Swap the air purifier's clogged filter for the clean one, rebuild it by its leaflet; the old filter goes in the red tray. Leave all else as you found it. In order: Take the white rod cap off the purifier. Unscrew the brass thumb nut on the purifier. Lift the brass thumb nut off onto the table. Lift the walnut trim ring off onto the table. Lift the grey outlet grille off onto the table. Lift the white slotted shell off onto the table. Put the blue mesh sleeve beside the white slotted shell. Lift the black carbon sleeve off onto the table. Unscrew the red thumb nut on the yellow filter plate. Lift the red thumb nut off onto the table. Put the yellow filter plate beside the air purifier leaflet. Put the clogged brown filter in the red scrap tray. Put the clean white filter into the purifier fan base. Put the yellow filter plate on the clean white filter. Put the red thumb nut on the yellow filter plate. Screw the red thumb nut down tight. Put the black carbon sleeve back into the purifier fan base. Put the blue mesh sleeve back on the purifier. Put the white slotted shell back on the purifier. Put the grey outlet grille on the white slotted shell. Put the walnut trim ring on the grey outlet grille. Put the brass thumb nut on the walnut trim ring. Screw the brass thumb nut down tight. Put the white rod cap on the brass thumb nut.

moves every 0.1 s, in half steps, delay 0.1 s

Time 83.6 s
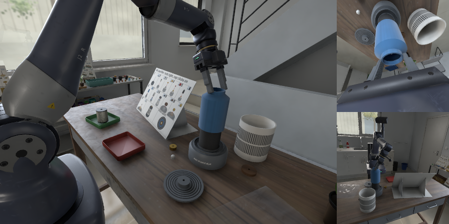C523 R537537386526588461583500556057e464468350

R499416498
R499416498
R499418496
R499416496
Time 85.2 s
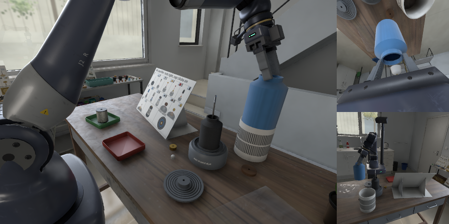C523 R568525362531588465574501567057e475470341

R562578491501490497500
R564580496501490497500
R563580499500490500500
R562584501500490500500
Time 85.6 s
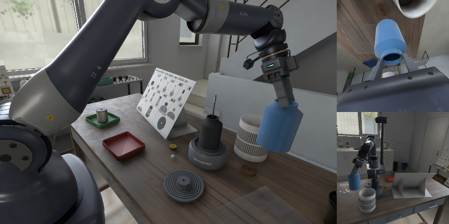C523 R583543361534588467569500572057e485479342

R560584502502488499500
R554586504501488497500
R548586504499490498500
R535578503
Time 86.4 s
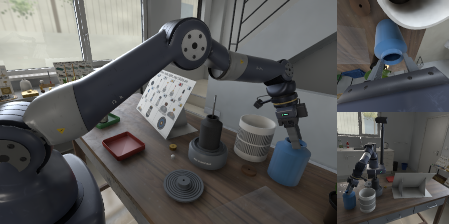C523 R599575361537588471561500579057e502502346

hold
R497500499
hold
hold
R497500499500500500518
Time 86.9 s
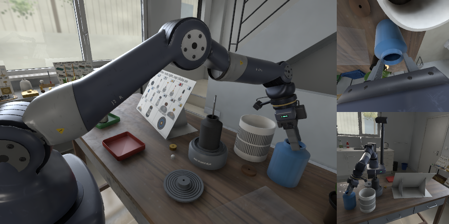C523 R599575361537588472561500579057e502502346

hold
hold
hold
hold
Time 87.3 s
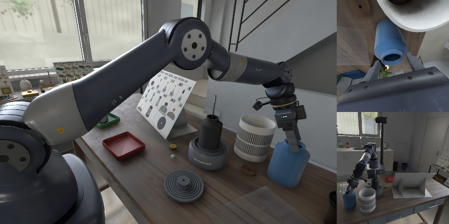C523 R599576362537588472561500579075e502502346

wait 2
R496476501
R490456508500500500486
R468452528500504500500
R445460549500508500500
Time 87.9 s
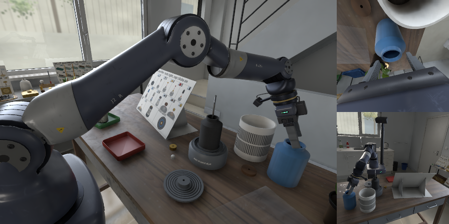C523 R598571362537588472561500579071e501500346

R427466564500510500500
R422474568500512500500
R418478573500514500500
R419480571500512500500
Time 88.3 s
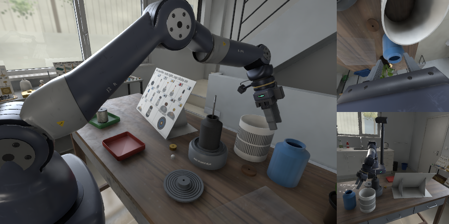C523 R584564375535588469567500574061e492492352

R415480572500512500500
R415480570500514500500
R413482567501514502500
R411480561501512502500
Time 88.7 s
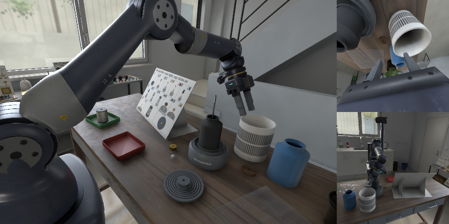C523 R566560391533588466574499568061e483488359

R406476546500512500500
R399476527500512500500
R399478497500512500500
R412484472501510502500
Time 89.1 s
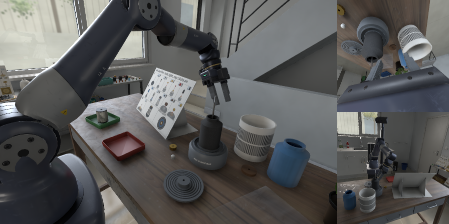C523 R546555402529588463580499561061e473482363

R435488466501506502500
R460494472
R481498483499502503500
hold
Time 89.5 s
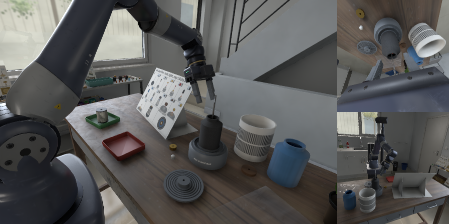C523 R531553397527588462582499557061e464472358

hold
hold
hold
hold
hold
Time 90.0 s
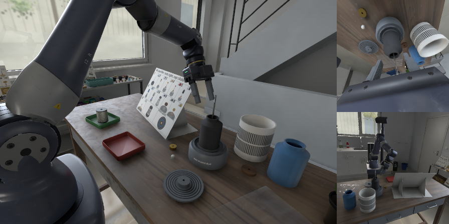C523 R530553396526588461583500556061e464472358

R506512487
R514526474
R520534466
R522536465
R520534467
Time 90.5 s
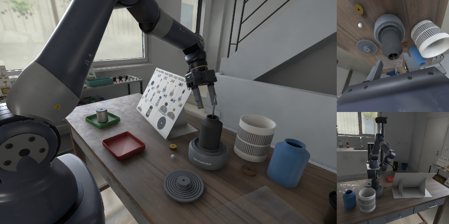C523 R534559391526588461583500556061e467473356

R517530471
R512522479
R506512487
R502506493
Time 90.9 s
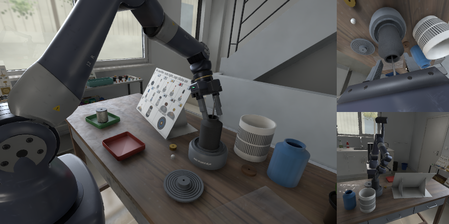C523 R537564386526588461583500556061e469473356

R501500496
hold
R499498498500500500493
hold
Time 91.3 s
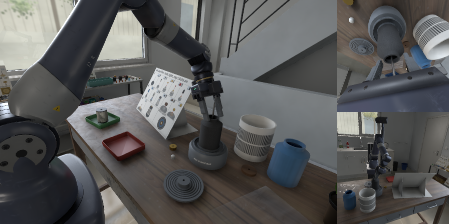C523 R538565386526588461583500556061e469473355

hold
R497498499502500499493
hold
R499498496500500500493
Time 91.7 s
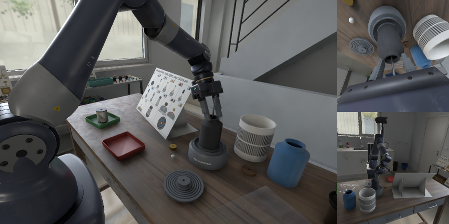C523 R538565386526588461583500556047e469473355

hold
R499500498500500500493
hold
hold
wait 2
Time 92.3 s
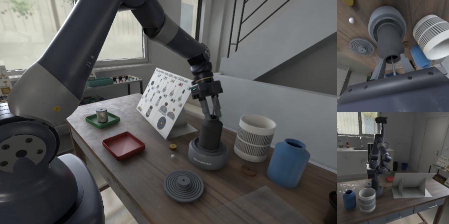C523 R537565386526588461583500556043e469473355

R499488498500500500500
R499476498
R499460498
R499446496
R499432496
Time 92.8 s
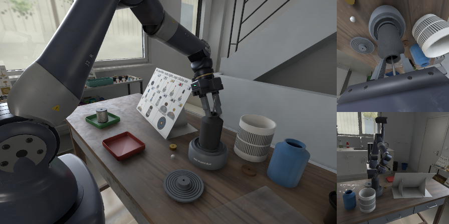C523 R537561386526588461583500556043e468472354

R499420498
R499416498
R499416496
R499416496
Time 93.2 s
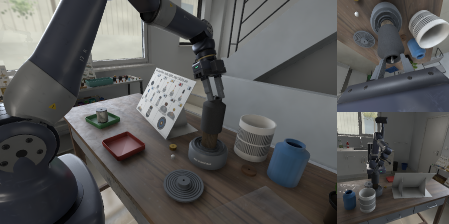C523 R537545386526588461583500556043e464468351

R499416498
R499416498
R499416498
R499416498
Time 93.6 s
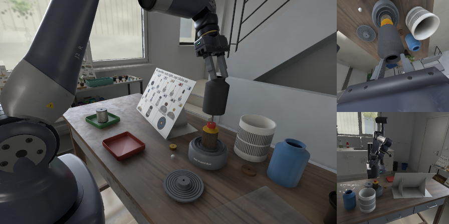C523 R537526386526588461583500556043e462466349

R495420498
R476438493
R454462489
R430496487
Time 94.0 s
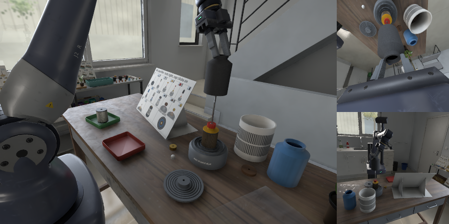C523 R536510385526588461583500556043e461465348

R417528487
R419556486
R430576489
R442588491
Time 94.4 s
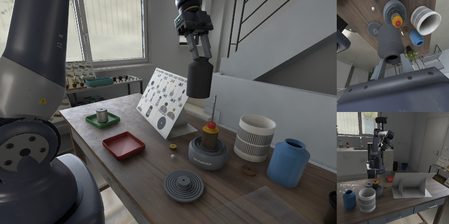C523 R519515383527588461583500556043e449458340

R448590491
R451592492
R450592490
R448588491
